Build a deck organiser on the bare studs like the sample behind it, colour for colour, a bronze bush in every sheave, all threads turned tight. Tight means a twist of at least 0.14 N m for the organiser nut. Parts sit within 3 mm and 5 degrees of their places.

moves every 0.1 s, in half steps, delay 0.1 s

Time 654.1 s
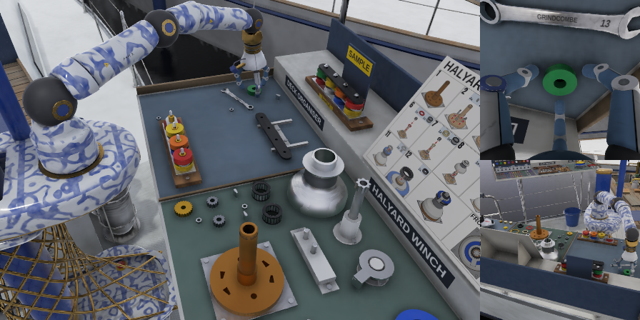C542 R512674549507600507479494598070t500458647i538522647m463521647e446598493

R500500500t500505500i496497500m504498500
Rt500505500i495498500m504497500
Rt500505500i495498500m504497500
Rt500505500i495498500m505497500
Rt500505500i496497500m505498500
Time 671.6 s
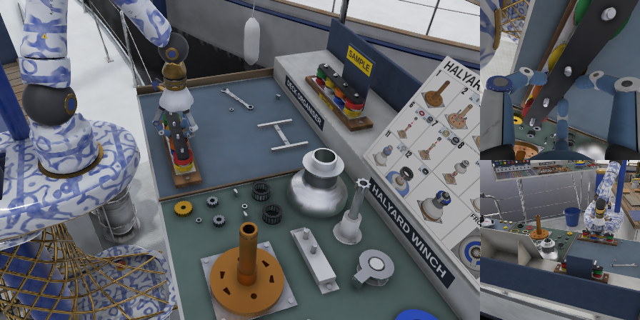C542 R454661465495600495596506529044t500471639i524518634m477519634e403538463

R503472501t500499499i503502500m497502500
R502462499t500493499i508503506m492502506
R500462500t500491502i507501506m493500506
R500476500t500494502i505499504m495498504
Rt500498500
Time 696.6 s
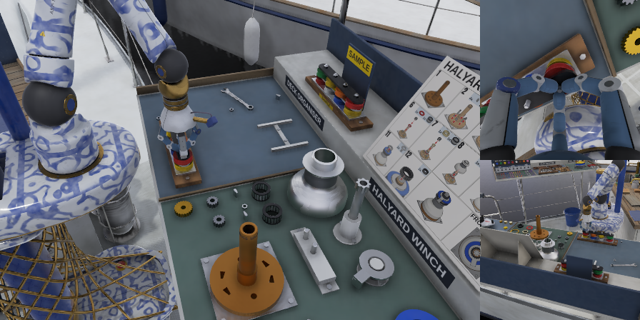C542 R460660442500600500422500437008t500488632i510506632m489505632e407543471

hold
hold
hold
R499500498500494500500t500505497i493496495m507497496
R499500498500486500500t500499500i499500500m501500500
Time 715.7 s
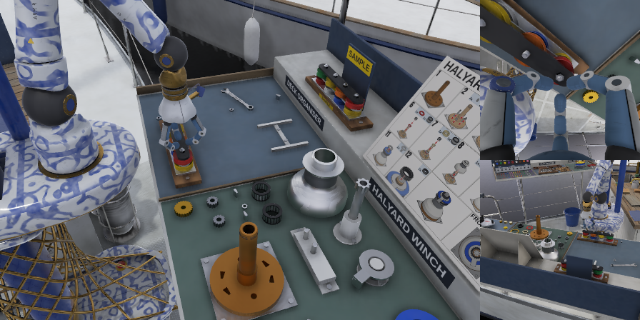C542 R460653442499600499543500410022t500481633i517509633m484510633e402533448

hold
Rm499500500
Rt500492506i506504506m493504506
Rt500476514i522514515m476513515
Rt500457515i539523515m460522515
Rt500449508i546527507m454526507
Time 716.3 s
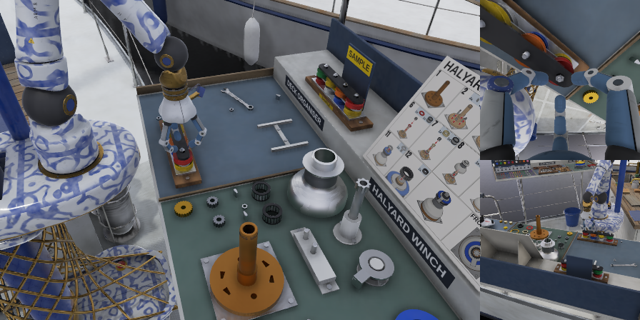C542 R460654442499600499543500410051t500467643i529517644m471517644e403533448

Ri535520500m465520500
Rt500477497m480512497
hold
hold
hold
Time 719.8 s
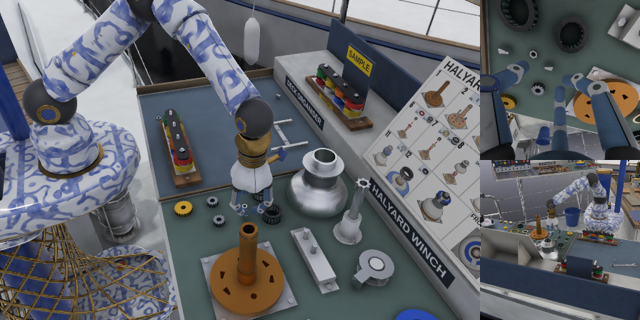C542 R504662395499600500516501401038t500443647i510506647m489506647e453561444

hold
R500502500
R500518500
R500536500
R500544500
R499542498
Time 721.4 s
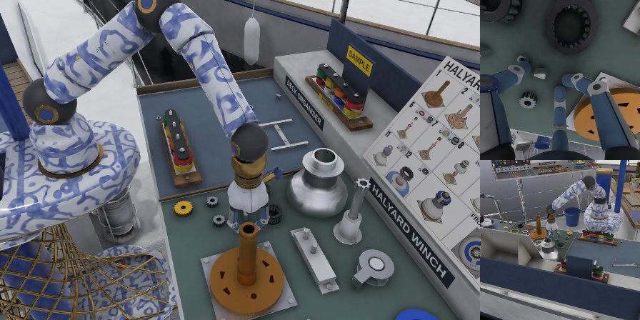C542 R502674391500600501516501401036t500447646i510506647m489506647e457566440

R495490494t500498502
R498476496t500495503
R500462500t500493502
R498458501t500496500
R500462500t500499499
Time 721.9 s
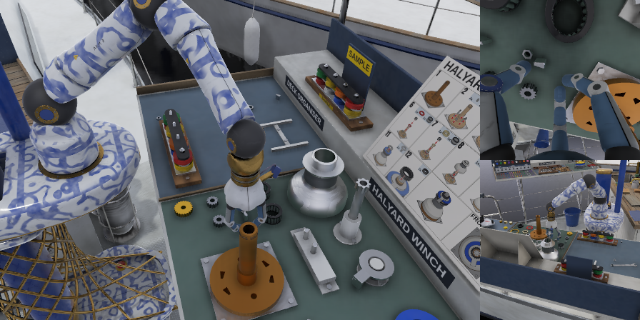C542 R501670390500600500516500401038t500444648i510506647m489506647e455563440

R500470500e492492511
R500484500t500501499
hold
hold
hold
R500498500
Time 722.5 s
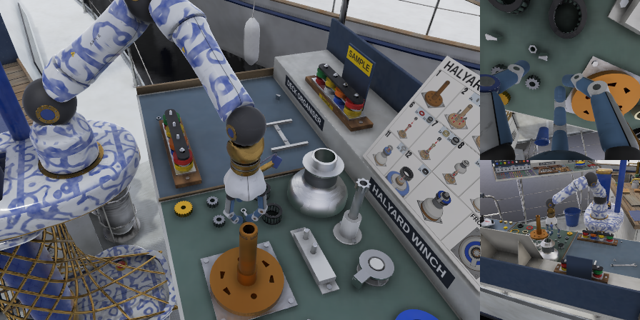C542 R501664390500600500516500401038t500444647i510506647m489506647e453561442

hold
hold
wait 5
R500500500500508500500
R501500502500518500500
R499498503500524500500
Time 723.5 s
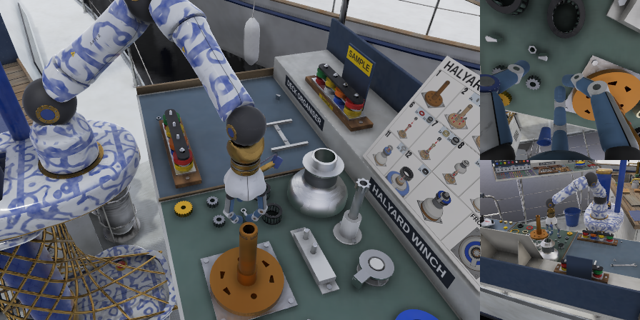C542 R501663390500600500512500401038t500444647i510506647m489506647e453561442

R499498503500526500500
R498498501500524500500
R496498502500520500500
R495498504500512500500
R496496506
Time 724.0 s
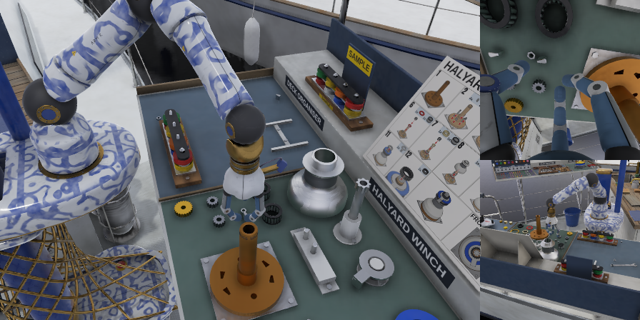C542 R500663390500600500491500400038t500444647i510506647m489506647e453561444

R498496505
hold
hold
hold
R499520498
R499540498
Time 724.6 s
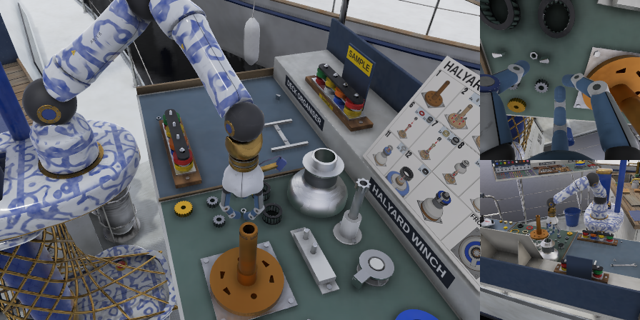C542 R500662391500600500491500400038t500444647i510506647m489506647e453561444

R499546498
R498540501
R498532501
R499520498
R500512496
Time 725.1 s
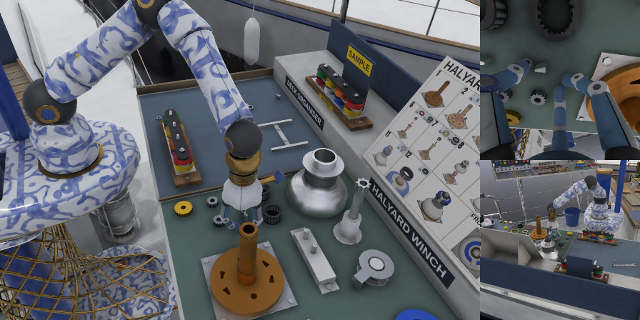C542 R500673391499600500491500400038t500444647i510506647m489506647e456565443

R499508494
R497506493
R491506491t500502501
R484506490t500505501
R481506487t500507501
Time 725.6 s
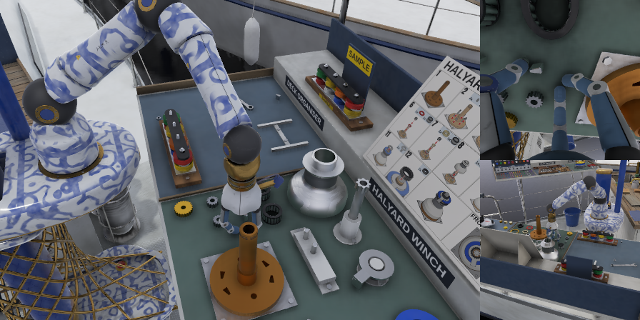C542 R499674390500600501491501400040t500442646i510506647m489506647e457566441

R481506487t500509501
R481506487t500509501
R483506488t500506501
R487502491t500499500
R493484494t500495499
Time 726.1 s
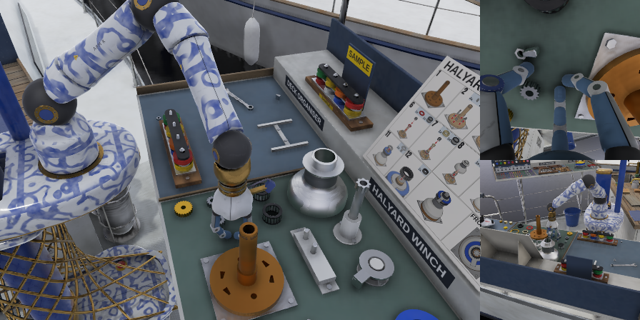C542 R494675387500600501491501400033t500451648i510506647m489506647e456564439

R497470499t500494499
R500462500
R500460500
R500464500t500499500e490488511
R500470500t500499500
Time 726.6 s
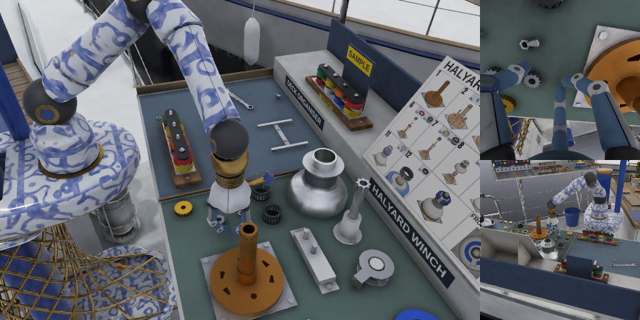C542 R493668386500600500491500400037t500445647i510506647m489506647e453560440

R500484500
R500494500
hold
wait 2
Rt500496501i509505503m492505503
Rt500487502i528516507m472516507
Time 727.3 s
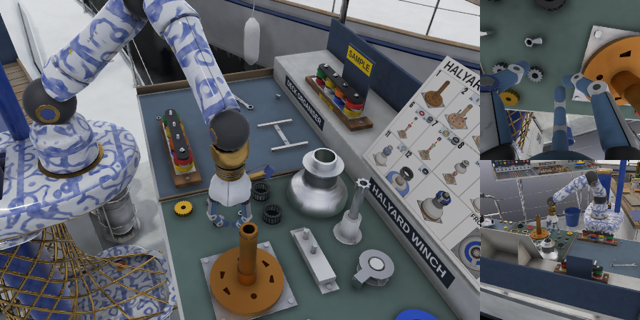C542 R493663386500600500491500400038t500444647i510506647m489506647e452559442

Rt500483502i548528504m452528504
Rt500479499i552530497m448530497
Rt500485498i538522493m462522493
Rt500491498
hold
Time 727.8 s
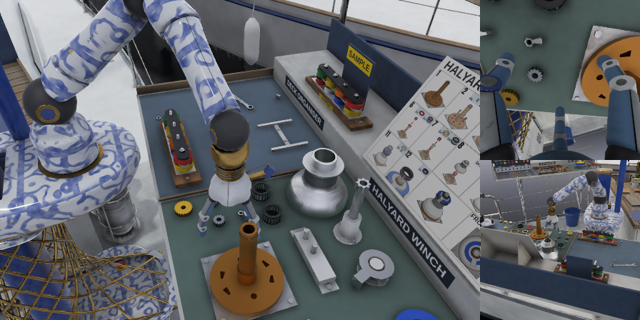C542 R493664386500600500491500400134t500421647i563536650m437537650e452559442

hold
hold
R502502504500480500500t500506500i498499500m502499500
R503502507500462500500t500513500i493496500m507496500
R502502508500454500500t500512500i490494500m510494500
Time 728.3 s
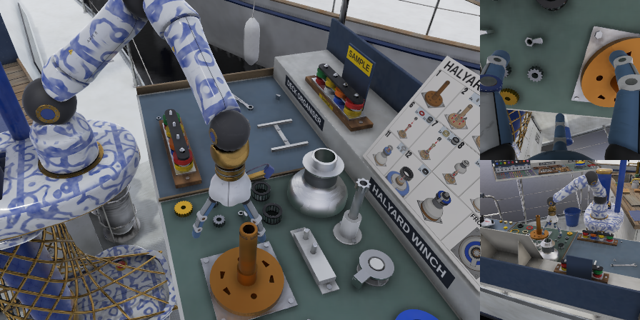C542 R493664386500600500496500400142t500419647i570541647m429541647e451559441

R502502508499452498500t500510500i491495500m510494500
R503504507499452498500t500506500i491495500m509495500
R502504508500454500500t500505500i491495500m509495500
R504502509500454500500t500504500i491495500m509495500
R502502510499454498500t500505500i491495500m509495500
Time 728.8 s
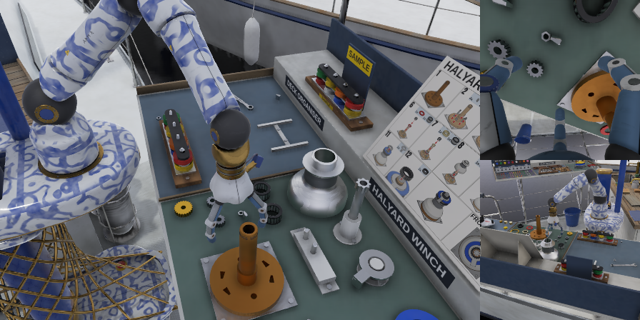C542 R494665389500600500543499410112t500435647i555532647m445532647e449556438

R502502508499454498500t500507500i491495500m509494500
R502502508500454500500t500508500i491495500m510494500
R503502507500454500500t500508500i490494500m510494500
R503504507499452498500t500508500i490494497m510494497
R502504508499452498500t500508500i490494493m510494492
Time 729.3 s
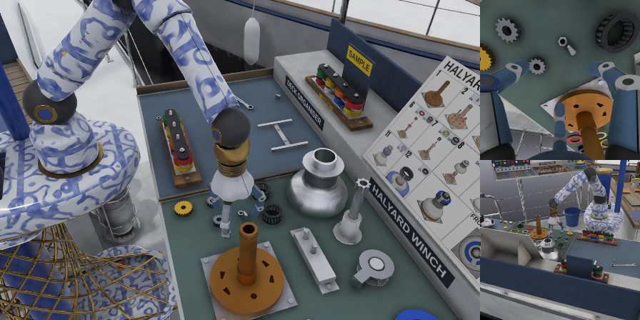C542 R495665391501600499574499433088t500444647i543525647m457524647e447554436

R502502508498454501500t500508500i490494489m510494489e496498497
R502502510498454501500t500509497i490494488m510494488e497498499
R502502510497454499500t500511493i490494492m510495493e495496494
R502502508499454498500t500512489i491495496m509495496e493494490
R503502507500454500500t500512489i491495499m508495499
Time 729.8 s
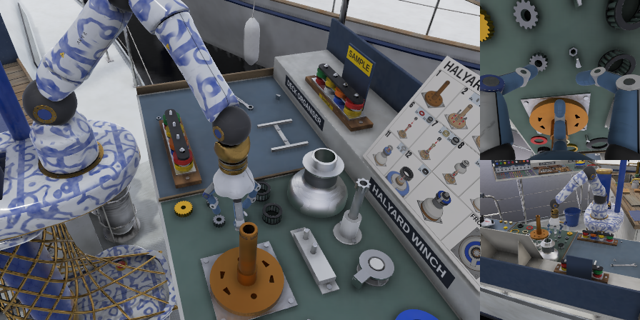C542 R496666393502600499596497472054t500458644i527516634m473515634e445552434

R503502507498454501500t500511492i495497499m505497499
R502502508497454499500t500508496i495497500m505497500
R502504508499454498500t500506499i495497500m505498500
R502504508500454500500t500505500m504498500
R504502509498454501500t500504500
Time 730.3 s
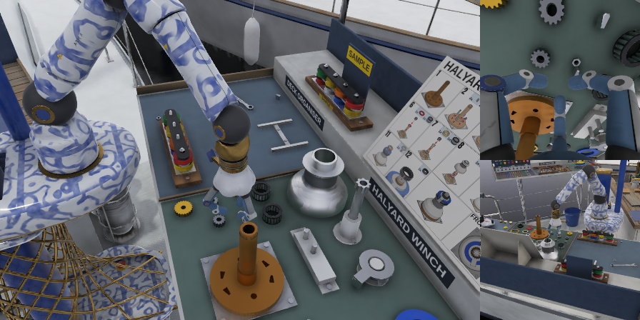C542 R496667395503600499599497515029t500473633i518510633m482510633e444551431

R502502508497452499500t500507500
R502502508497452499500
R503502507498454501500t500501499i499499499m501499499
R504504509498454501500t500502498i495497497m505497497
R502504508499454498500t500501500i501500500m500500501
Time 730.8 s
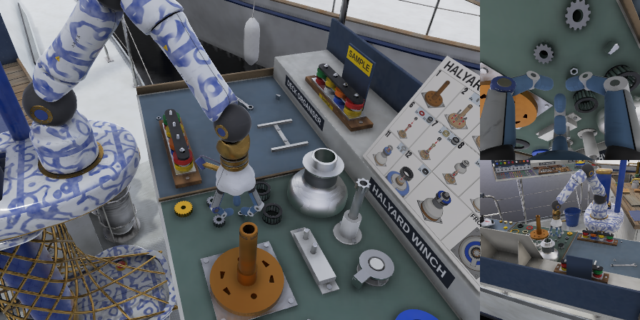C542 R497668397504600499583498556020t500481633i515509633m485509633e443550429

R502502508499454498500i501501501m499501501
R502502508497454499500
R502504508497452499500
R502504508498456501500
R505504511498470501500
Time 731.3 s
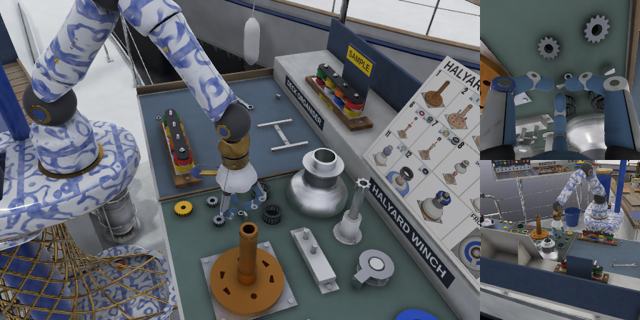C542 R498669400505600499551498586020t500482633i515509633m485509633e442550425

R507504514498484501500
R505504515
R502504510
R501502506
hold
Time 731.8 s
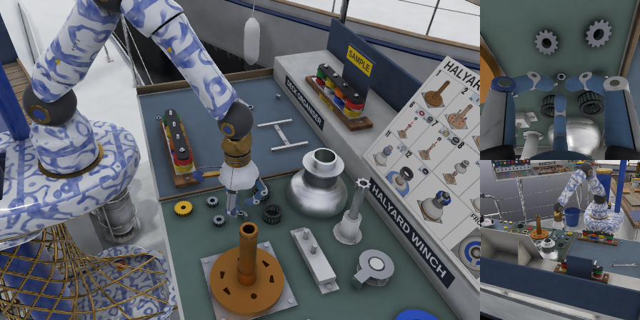C542 R499670403505600499537500593020t500482633i515509633m485509633e442550426

hold
hold
R500522500500490500500
R500544500499484498500
R501546497500488500500
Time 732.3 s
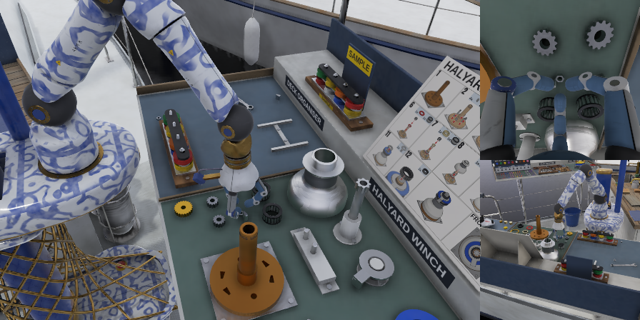C542 R499673403505600499533500594020t500482633i515509633m485509633e443551425

R499532498500496500500e519516498
R500516500e511508504
hold
hold
Rt500505500i496498501m504497500
hold
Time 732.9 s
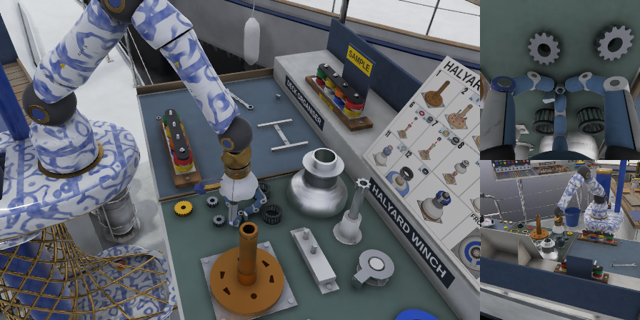C542 R499679403505600499530500595019t500482632i515508632m485509633e447554424

Rm504497500
Rt500504500i496498500m505497499
Rt500499500i500500501m501500499
Rt500504497i494496496m507496495
Rt500508494i488493491m513493490
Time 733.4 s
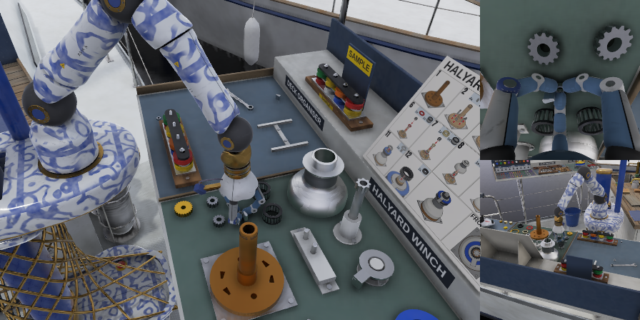C542 R499679403505600499530500595010t500487633i511507632m489506633e447554424

Rt500512491i484491486m517490486
R500496500i485491487m515491487
R500488500t500511492
R498468501500494500500
R495446504500482500500
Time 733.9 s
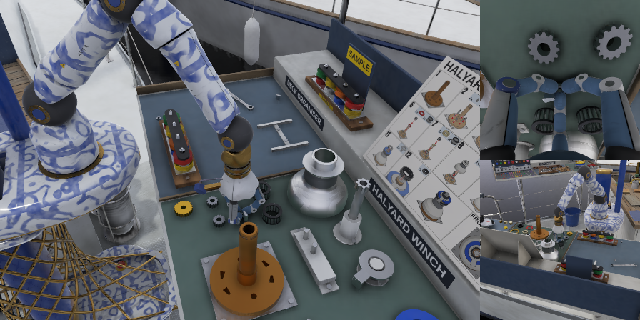C542 R499678403505600499530500595008t500488631i510506631m490506632e447554424

R484440518498468501500
R468448540499456503500
R456462556499450503500
R448474562497448504500
R445480566497446504500
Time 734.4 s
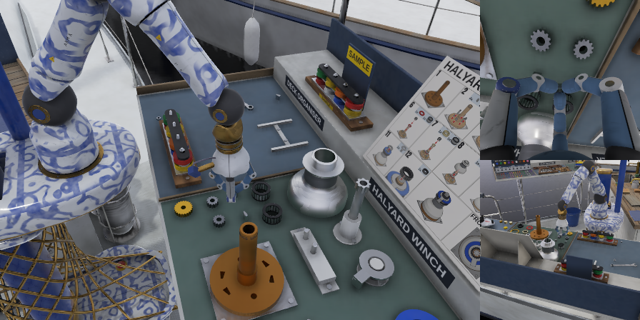C542 R493665411505600499499501600008t500488631i510506631m490506632e435544427

R446482568499446503500
R446484568500448504500
R445484566500448504500
R445484566500446504500
R445482566499446503500
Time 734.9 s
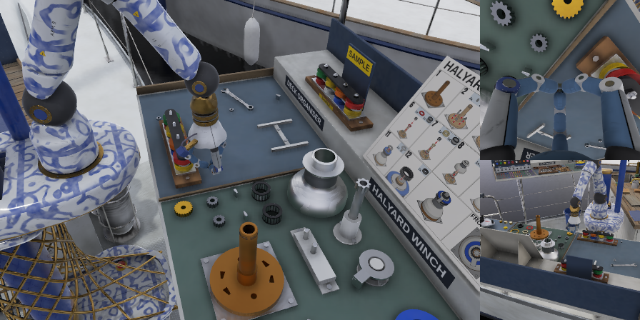C542 R478660428503600499451502587008t500488631i510506631m490506632e421537432

R446482568501448502500
R446484568502448504500
R445484566502448504500
R447484565502448504500
R452486558502456504500
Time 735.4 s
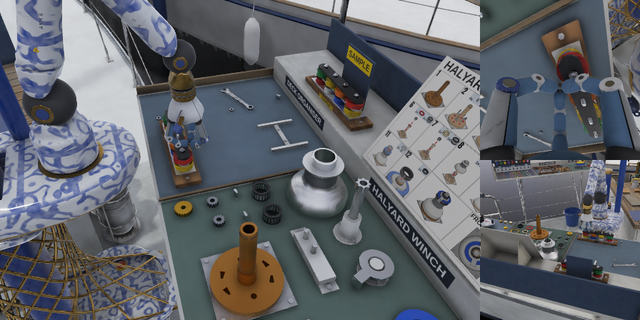C542 R462655448501600500413501549008t500488631i510506631m490506632e406533435

R464488546501474502500
R478492528501490502500
hold
R499500503m515491488
hold
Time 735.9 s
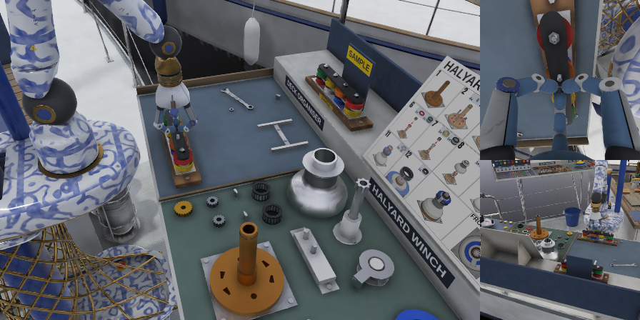C542 R455653457500600500406500533008t500488631i510506631m490506632e402532436

R500500500
R500502500
R500508500
R500516500500498500500
R500520500500492500500
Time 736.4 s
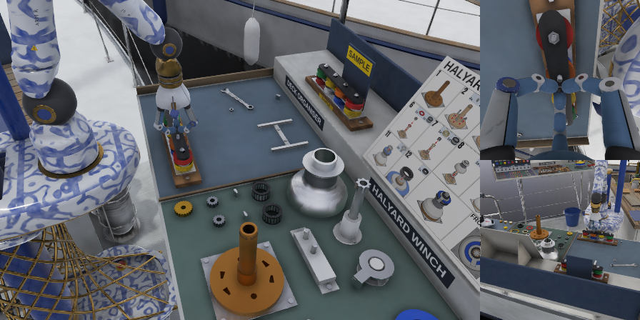C542 R455655457499600500406499533008t500488631i510506631m490506632e403532436

R500518500500480500500
R500512500500464500500
R500508500500452500500
R500506500500448500500
R500504500500460500500
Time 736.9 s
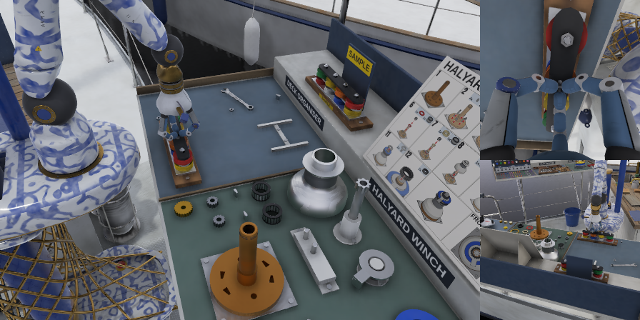C542 R455658457499600500400499504008t500488631i510506631m490506632e407533437

hold
hold
hold
R500504500
R500506500
R500504500500510500500
